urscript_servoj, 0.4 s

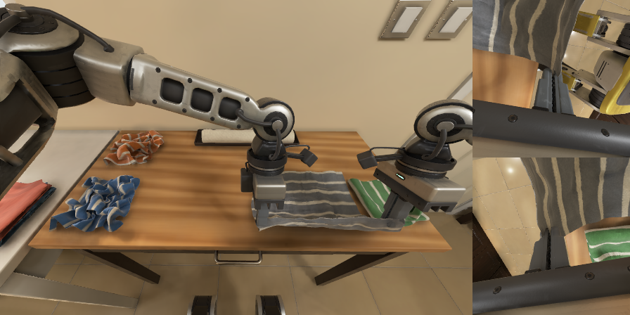R joints 118 77 -126 124 -77 94 -46, 272 -326 917, -34 -1 -94, 94 -1 -34, 2. L joints 102 4 -107 100 -58 72 -4, 274 -54 919, -36 0 -93, -93 0 36, 2. Torso joints 385. Base. Head 0 46. Camera 120 0 1260, 70 0 -72, 0 -100 0
servoj([2.0612, 1.3497, -2.2054, 2.1623, -1.3387, 1.6389, -0.7954]) # right
rq_move(250) # right
servoj([1.7884, 0.0668, -1.8639, 1.7478, -1.0157, 1.2643, -0.0626]) # left
rq_move(251) # left
set_torso([0.385])
set_base([0.000, 0.000, 0.0000])
set_head([-0.0004, 0.7986])

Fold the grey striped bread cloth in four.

servoj([2.0554, 1.3256, -2.2002, 2.1338, -1.3266, 1.6362, -0.8057]) # right
rq_move(244) # right
servoj([1.7870, 0.0668, -1.8626, 1.7283, -1.0161, 1.2748, -0.0779]) # left
rq_move(255) # left
